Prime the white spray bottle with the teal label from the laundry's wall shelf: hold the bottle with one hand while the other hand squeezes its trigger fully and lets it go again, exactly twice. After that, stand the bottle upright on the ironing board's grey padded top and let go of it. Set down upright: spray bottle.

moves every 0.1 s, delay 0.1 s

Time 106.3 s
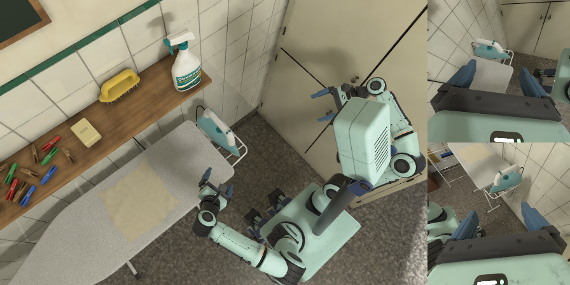C569 R603779399420559492479485597094e673761335 L504779325522558579577539450094e557758246

hold
R500497500 L500497500
R500491500e494489498 L500491500e501491502
R499481501e491479497 L499481501e501482503
R499471501e488470497 L499471501e501473505
R498466502e488467498 L498466502e501469505
R499465502500500500500e490466498 L499465502e501468505
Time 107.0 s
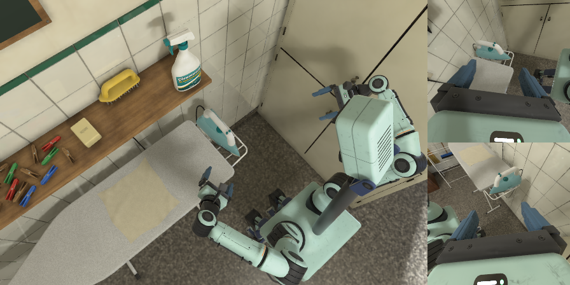C569 R603774400419559492479484597094e671756334 L504774325522557579577539450094e557754247

R499467501e491467498 L500466501501500501500e501468504
R500468500e492468498 L500468500e502469504
R499472500e492469497 L499471500e502470504
R500475500e491471497 L500475500500500500500e502471505
R501481500e491474496 L500482499499500499500e503474505
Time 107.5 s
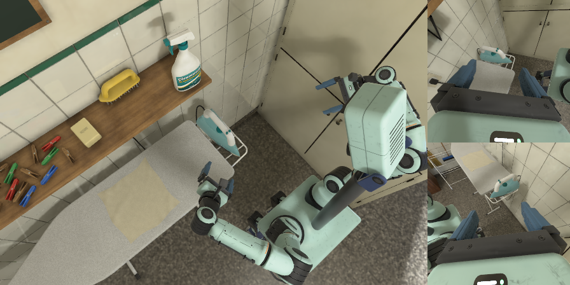C569 R602761400419559492479484597094e667744334 L504761325522557579577540450094e558742249

R501490499e492482496 L501491499e503483504
hold
hold
hold
hold
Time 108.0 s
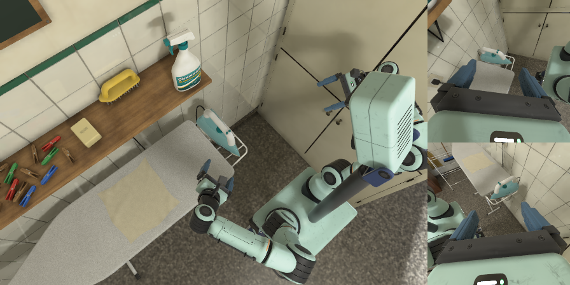C569 R602757400420559492479485597094e665737332 L503757326522558579577538450094e559736250

hold
hold
L498494508502497498500
L497487514505494497500
L495479523509491495500
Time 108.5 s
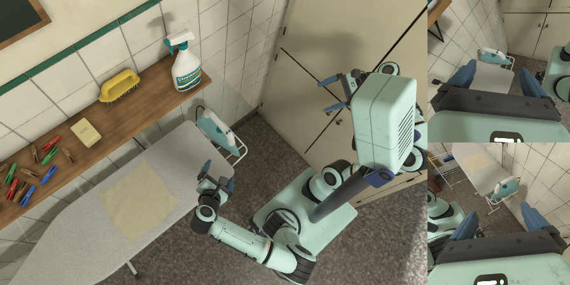C569 R602757400419559492479485597094e665737332 L504756326522557579578539450094e559736250

L492474530511488494500
L490469536513486492500
L489466540515484492500
L489464542516483491500
L488463542517482492500
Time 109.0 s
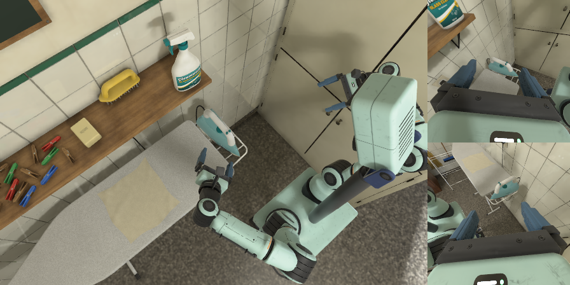C569 R603757400419559492479485597094e665737332 L501747337513544589587538468094e558735251

L488463542517482492500
L487462542517482492500
L487462542517482492500
L487462542518482493500
L487462543518482493500
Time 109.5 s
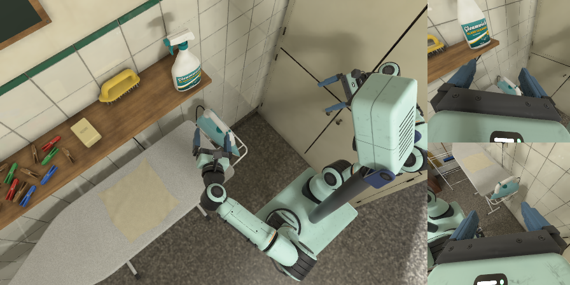C569 R603757399419559492479484597094e665737332 L496733353495523597595531497094e558735253

L487462543518482494500
L487462543518482494500
L487462542518482494500
L487461542518482495500
L487462542518482495500
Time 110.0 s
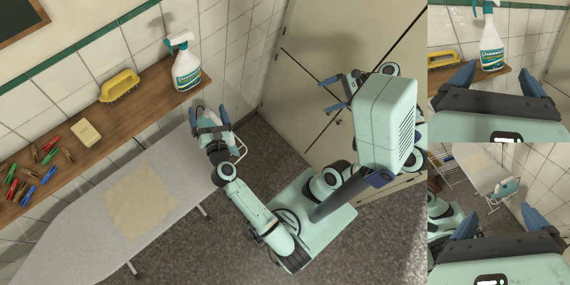C569 R603757399419559492479484597094e665737332 L491718370473502596594521526094e554733258

L488464541517483495500
L489466538516484496500
L491469534515486497500
L494472529513488498500
L496478522510490499500
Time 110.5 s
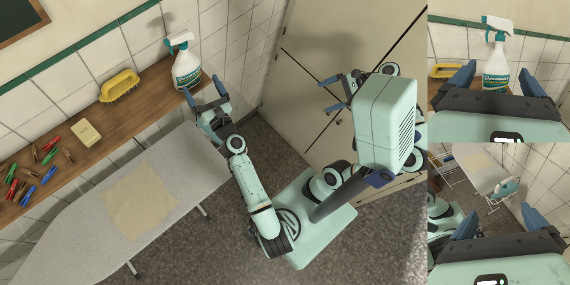C569 R603757399419559492479484597094e665737332 L485705385452484586587507549094e543733268

L497484516508493499500
L498490509
hold
hold
hold
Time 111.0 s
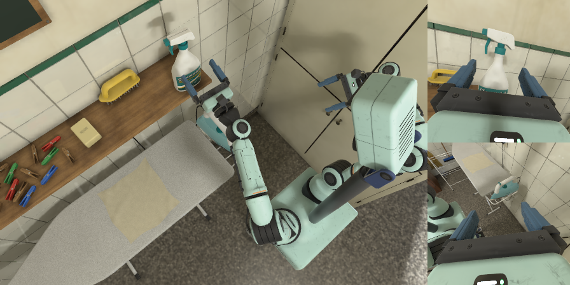C569 R603757400419559492479484597094e665737332 L484699391445477580582500557094e538733275

hold
hold
L493498511501500501460
L486496522502500502460
L478493534503501502460
L473490542503501502489
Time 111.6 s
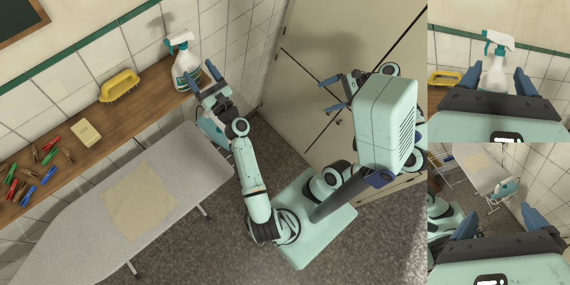C569 R603757399419559492479484597094e665737332 L483698393445475579582500557055e536734278

L473489542e482511551
L475489539502500502500
L480490530
R501500500 L486492523
L492494514
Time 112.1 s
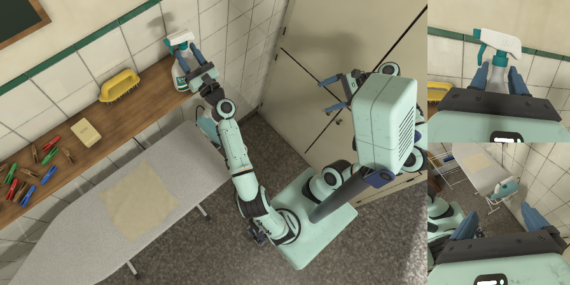C569 R603757400419559492479484597094e665737332 L473695408446472579582500557044e529738296

L496497507
hold
hold
hold
L500500500500500500460
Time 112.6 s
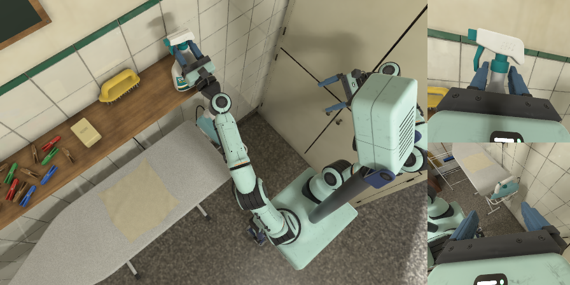C569 R603757400419559492479484597094e665737332 L471693412446471579582500557044e528739301

L500500500500500500460
L500500500500500500467
hold
R499500500
R495498499499500501500 L501499500
R488495497499499503500 L501498500
R479490494498499505500 L502496499
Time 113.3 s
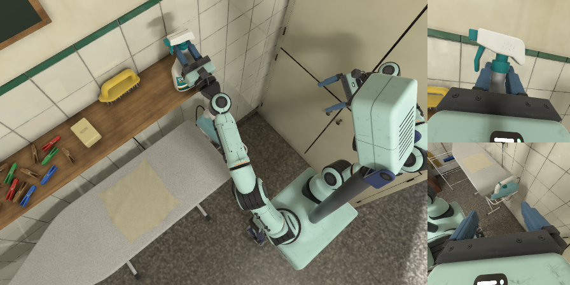C569 R602757399419559492479485597094e665737332 L470693412446471579582500557033e528739302

R470486491497498508500 L503494497
R460481487496498510500 L505492494
R451478483495497512500 L508490489
R444475479494496514500 L514489482501500500500
R439474476494496514500 L519488476
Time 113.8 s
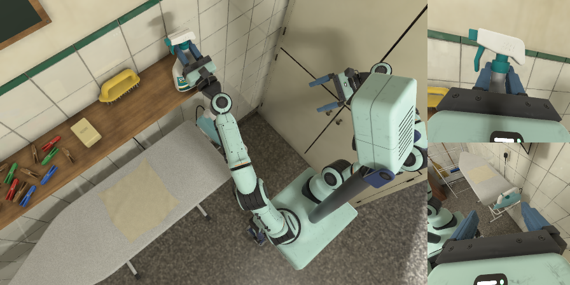C569 R591751396414550488478487597094e664737333 L472692411446471579582500557033e529739300

R437474473493496513500 L526489468
R436475470493496512500 L533490461
R437477467493496511500 L539494453
R438479464493496509500 L543497449
R440483461493495507500 L544501447501502500500
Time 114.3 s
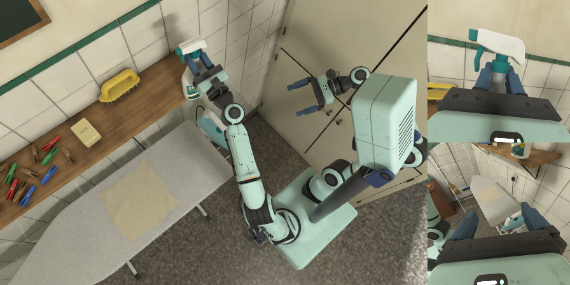C569 R566742386408534479475491596094e662736338 L482689399446471579582500557033e534734286

R441485458493495505500 L545505448501504500500
R443488458494496504500 L545512449501508500500
R444490459495496503500 L544520451500511500500
R451493464496497502500 L539528451500514500500
R458495471497498502500 L532533452500515500500
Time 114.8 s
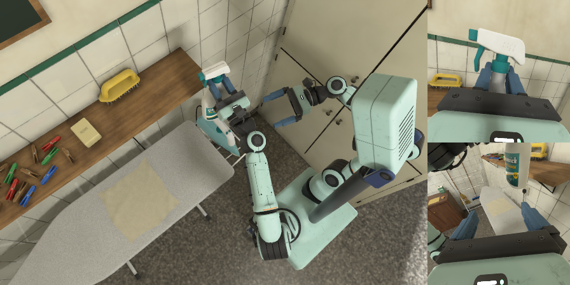C569 R544736371408526471469498595094e657734344 L499692379451471582586500551033e543734262

R469498479 L524535456500515500500
R477499486 L517534462500513500500
R484500492499500501500 L511529470500511500500
R490500495 L507522478500508500500
R494501498 L504514487
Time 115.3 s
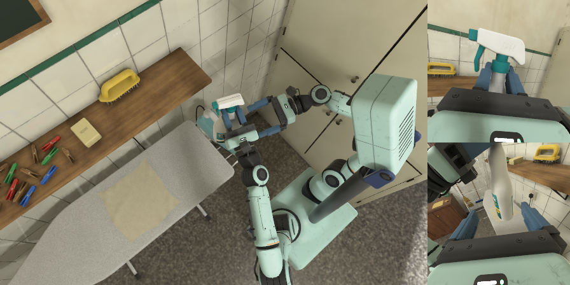C569 R531735362408523469468500595094e652733350 L509705362466471590594500535033e543744240

hold
hold
hold
hold
R489503495
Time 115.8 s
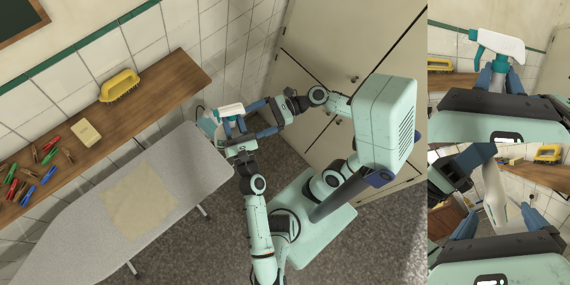C569 R529735362408523468468500595094e651733351 L510709359470471591595500531033e541748235

R477507491500499500500
R462511486
R453514483
R451514483
R455512483
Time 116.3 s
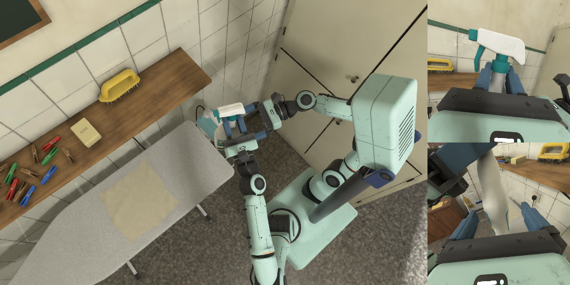C569 R518739358408523467467500594094e646733356 L510709359470471591595500531033e541748235

R464509486 L501498500501501500500
R473506490
R483503493
hold
hold
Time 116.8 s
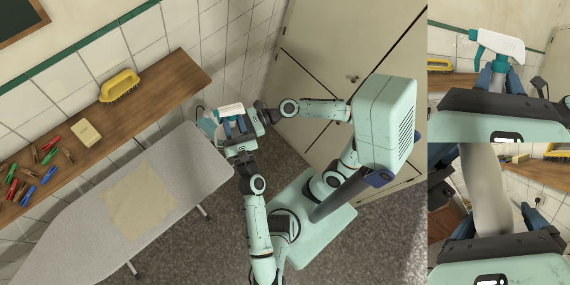C569 R506742353408523468467500594094e635734365 L510709359471471591595500530033e540749235

R500500500500500500460
R500500500500500500460
R500500500500500500460
R500500501500500500490
R500500501500500500490
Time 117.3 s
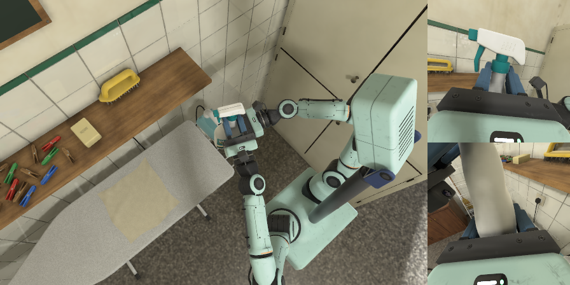C569 R505742353408523467467500594061e634734365 L510709359471471591595500530033e539749235

R501500501500500500490
hold
L500499499
R500500500
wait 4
L500500499499500500511
hold
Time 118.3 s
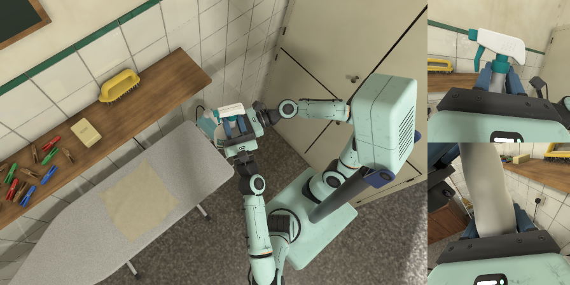C569 R505742353408523467467500594061e634734365 L510709359471470591595499530033e539749235

hold
hold
L502503497
L504505490
L505507481500499500500
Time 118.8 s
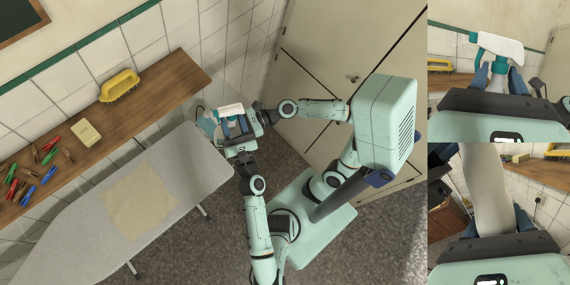C569 R505742353408523467467500594061e634734365 L510709358471471591595500530044e540749235

L505510472
L502510470499498500534
L498509474498498500500
L496507482498498500500
hold
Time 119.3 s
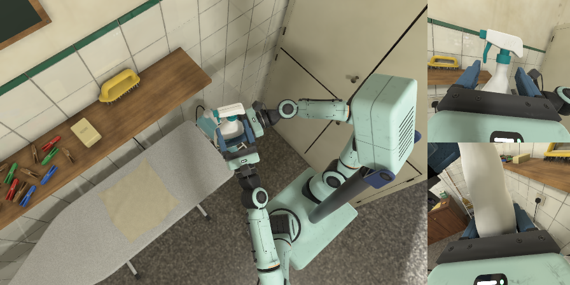C569 R505742353408523467466500594061e634734365 L511712349469472591595500532078e546753227

L498502496
hold
hold
hold
hold
L498497508
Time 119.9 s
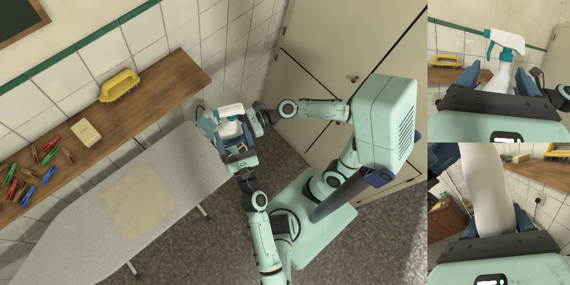C569 R505742353408523467467500594061e634734365 L510713347468473591594500533078e549754226

L495494517501499500500
L492492524
L492492526
L493493522
L495495516
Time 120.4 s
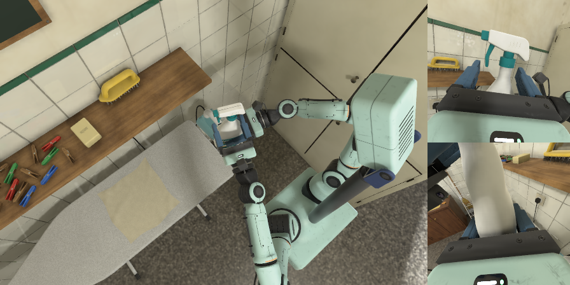C569 R505742353408523467467500594061e634734365 L508710354468472590594500534078e544751231

L497496510
L499498505500500500487
L502499503
L504500502
hold
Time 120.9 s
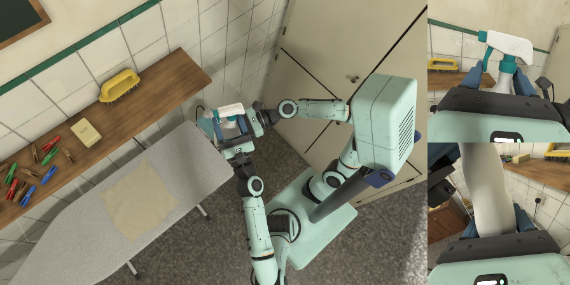C569 R505742353408523467467500594061e634734365 L507709357467472590594500534065e541749234

hold
hold
L502500500500501500477
hold
hold
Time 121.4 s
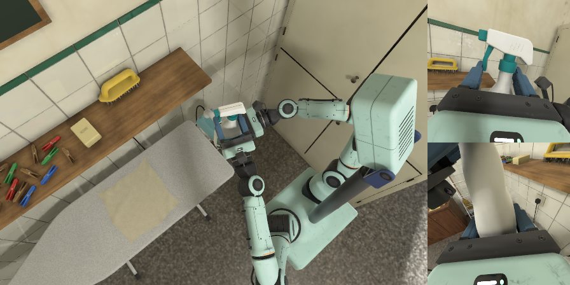C569 R505742353408522468467500594061e634734365 L508710358468472591594500533052e542748235

hold
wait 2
L497499499500499501490
L496499498500499501524
L495499498
hold
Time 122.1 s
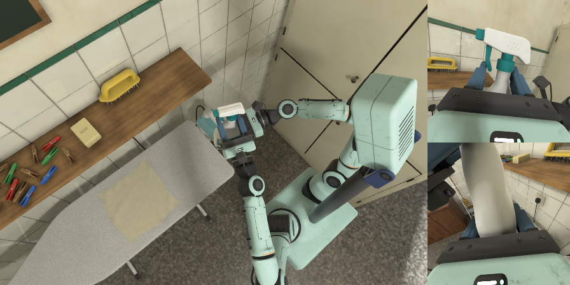C569 R505742353408523467466500594061e634734365 L507710357467472590594499534065e542748234

hold
hold
L503500500
L505500501500500500468
hold
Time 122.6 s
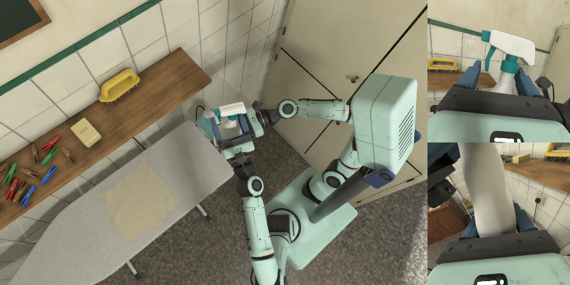C569 R505742353408523467467500594060e634734365 L507709357468472590594500534074e541749234

hold
hold
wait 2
L497499499
L496499499500500501523
L495499498
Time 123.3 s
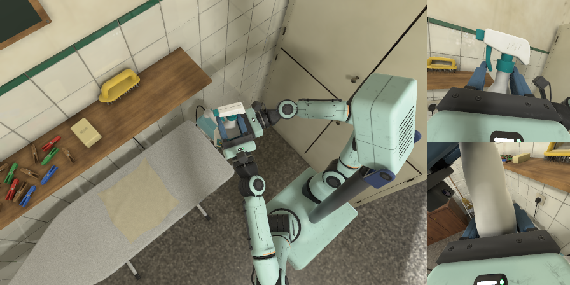C569 R505742353408523468467500594060e634734365 L508710358468472590594499533050e542748235

hold
hold
L500500499
L503502493
L505504486500500501500
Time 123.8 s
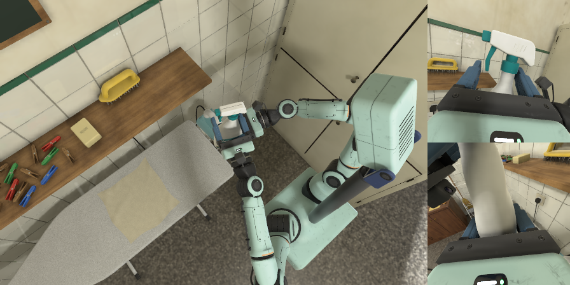C569 R505742353408523467467500594060e634734365 L507709357468472590594500534073e541749234

L509507475
L512510465501501501520
R499502500500501500500 L516513454
R495508501500504500500 L517514448
R484524503500509500500 L514508451500499500500
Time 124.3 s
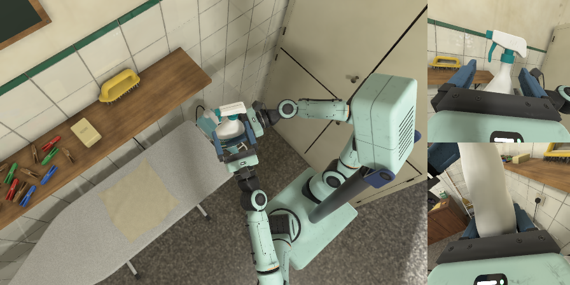C569 R505742353408523468467500594060e634734365 L510713346469471590594500533093e546754226

R473539505500514500500 L510501460
R465552507500518500500 L504495472499498500500
R462558508500520500500 L500492480
R463561508501520500500e456510517 L498491486
R464562507501520500500e450513515 L498492489500499500500
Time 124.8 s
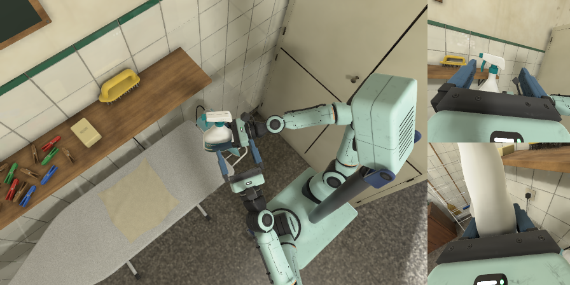C569 R494759355404523487486500599060e626735370 L513713332467471590594500535093e562761218

R466563505501519500500e445517513 L499494492
R466563505500519500500 L499496494500499500500
R468564504500518500500 L499497496
R469565504500517500500
R472566504500515500500
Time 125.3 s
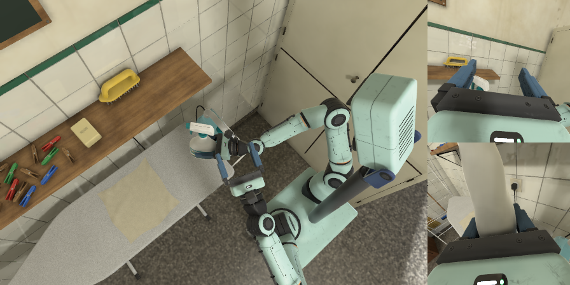C569 R480783358403523512512500599060e605742375 L513711329466471590593501536093e567760219

R476567503501513500500
R480569503501511500500
R485569501501509500500
R489567501500507500500
R492564501
